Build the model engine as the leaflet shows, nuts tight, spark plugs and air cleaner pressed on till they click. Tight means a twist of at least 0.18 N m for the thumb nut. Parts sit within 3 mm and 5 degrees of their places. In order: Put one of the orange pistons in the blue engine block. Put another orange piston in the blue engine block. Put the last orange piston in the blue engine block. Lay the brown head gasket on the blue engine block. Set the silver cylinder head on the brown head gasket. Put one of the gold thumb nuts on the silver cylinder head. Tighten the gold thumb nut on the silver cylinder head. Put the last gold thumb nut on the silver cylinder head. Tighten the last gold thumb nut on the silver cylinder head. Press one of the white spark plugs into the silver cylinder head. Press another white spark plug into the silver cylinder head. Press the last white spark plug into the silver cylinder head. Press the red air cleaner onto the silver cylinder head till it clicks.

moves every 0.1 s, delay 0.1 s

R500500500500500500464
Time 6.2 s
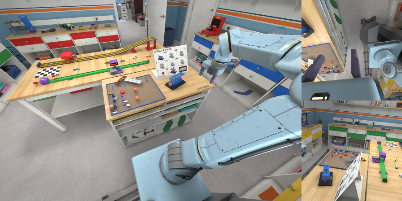C549 R583590363507600502541499409072e582530280

R496503501501499500500
R489507504502497499500
R477513508505494498500
R464520513508491498500
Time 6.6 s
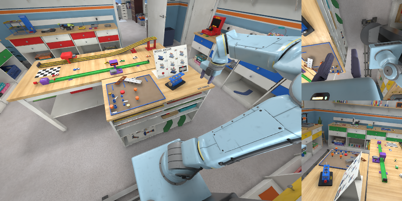C549 R579592364508600505544501410040e582530280

R455525515509489497500
R451528517510488496500
R449529518511488495500
R449530518511488495500
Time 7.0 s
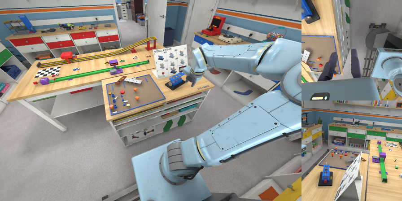C549 R559603370511597520558510419036e581530285

R450529517510488495500
R455526515509489495500e481498531
R457523515509490495500e483501533
R462521514508491495500e481502532
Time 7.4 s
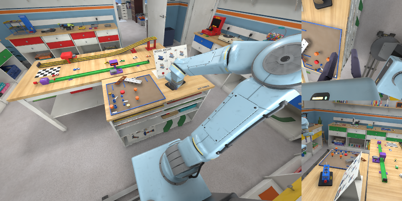C549 R539615377514592536572515432036e572528298

R463521512507492495500e478502532
R463521512507492495500e477504534
R464520513507492495500e478508536
R465519512507492494500e479511537
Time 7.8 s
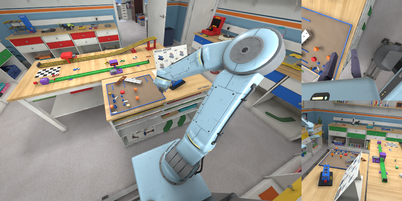C549 R522625382515587547581516444036e563530312

R464520512508492494500e477514539
R462522513508492493500e473518542
R460523513508492492500e468522543
R457524514508492492500
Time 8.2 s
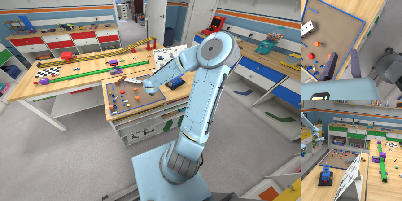C549 R506634388518579559589513456036e552536330

R453525515508491491500
R453525515508491490500
R454525514509492490500
R463520512507494492500e458527522
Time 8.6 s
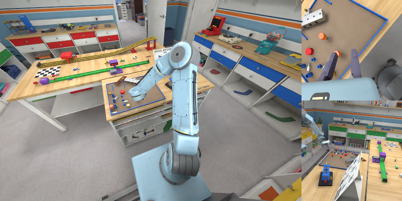C549 R486645394520568570595505469036e533547347

R475513508505496495500
R488507504503498497500
R495503501501499499500
hold
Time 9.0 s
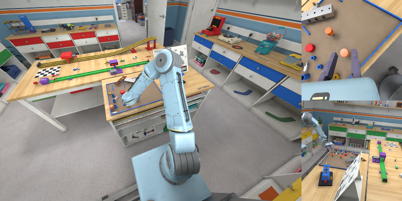C549 R477650397521562576596500474036e519556353

hold
R500501501
R498506503
R496512505
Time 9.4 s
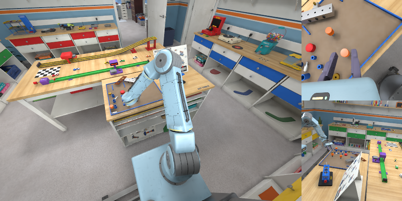C549 R476651398520562576597500474036e519556353

R494515505
R495514505
R497509503
hold
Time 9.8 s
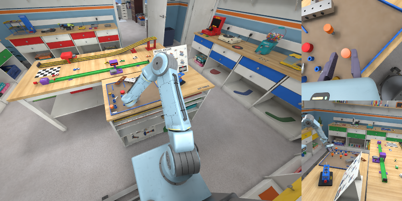C549 R474657400520562576597500474036e516561356

hold
hold
R499501502499500500500
R499503504
R499506505
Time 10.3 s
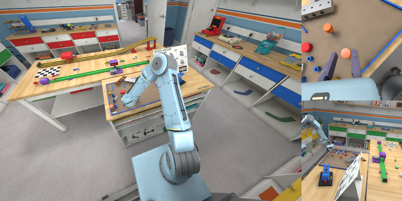C549 R474657400520563575597500474036e515562357

R499508506
R499510504
R499512502e499511507
R499510501
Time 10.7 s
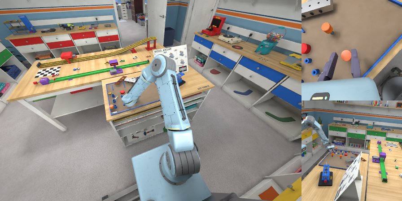C549 R474661402520563575597500474036e515565359

R499506501
hold
hold
R500500500500500500464
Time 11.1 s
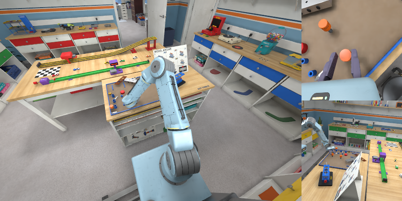C549 R473664402520563575597500474036e514568361

hold
hold
hold
hold
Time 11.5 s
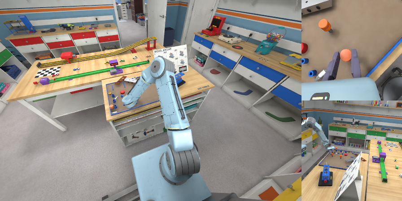C549 R473664402520563575597500474029e514568360

hold
hold
hold
R500495500
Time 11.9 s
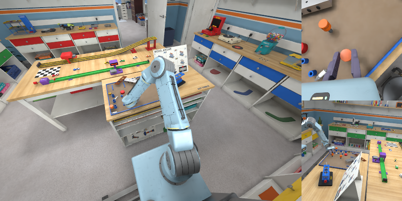C549 R473664402520563575597500474028e514568360

R501489500
R506480503500499500500
R513473509500497500500
R525470516499496500500e535477489
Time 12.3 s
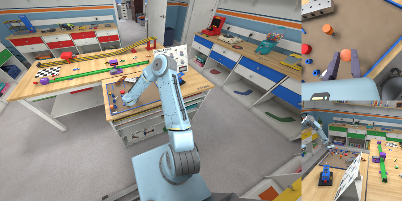C549 R475657403519563575597500475028e516564358

R536472523498494500500e546479489
R544476528498492500500e550481487
R548477530499491500500e550484485
R550479532499491500500e549488484
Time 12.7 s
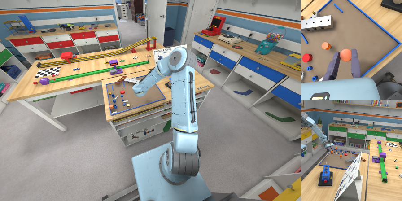C549 R491646414512565575599499485028e534554353

R550481532499491501500e545492485
R550482532499491501500e542494485
R551483531499491500500e538498487
R551484532500491500500
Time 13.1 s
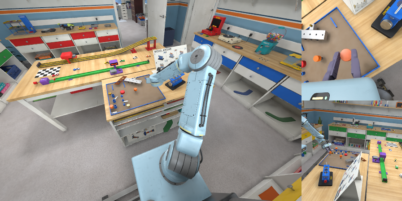C549 R513637428501566575600500499028e554550347

R551486532500491500500
R551487532500491500500
R548489530500491500500
R537492524501493500500
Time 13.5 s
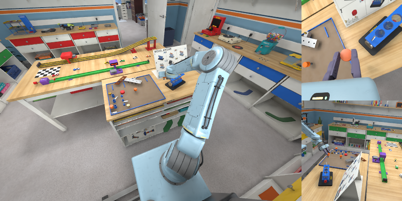C549 R535631442491566574599500512028e565550343

R527494519502495501500
R522496515501496500500e479499507
R521496514500496500500
R525496516500495500500
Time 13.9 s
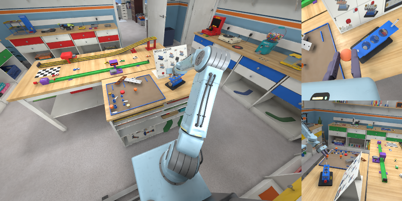C549 R547628451485565574598500520028e560550344

R538497523501493500500
R543501527502492500500
R537507523502494500500
R525512515501496500500
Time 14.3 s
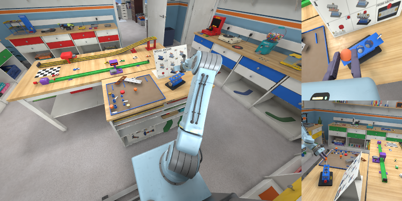C549 R563628461477564574595500530028e559557351

R512513508
R504510503
hold
R500501500
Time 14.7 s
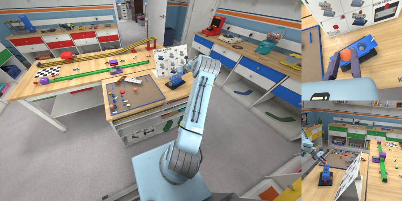C549 R568633464475563573595500532028e564565355

hold
hold
R499503502
R499507504
R500513507500499501500
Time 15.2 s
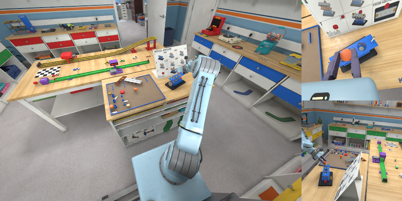C549 R568634465475563573595500532028e564565355

R500518509
R500521508501500500500
R499521506
R501518502
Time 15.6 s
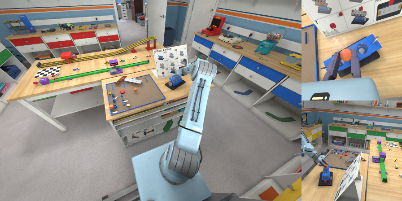C549 R568642468474563573594500533028e565572359

R500515501
R500511500
R500508500
R500505499
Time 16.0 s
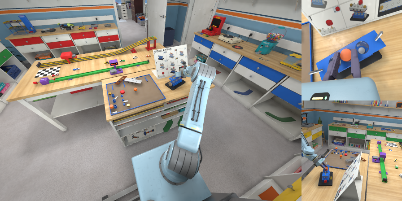C549 R568647468474563574594500533028e567576361

R499505499e505503500
hold
hold
hold
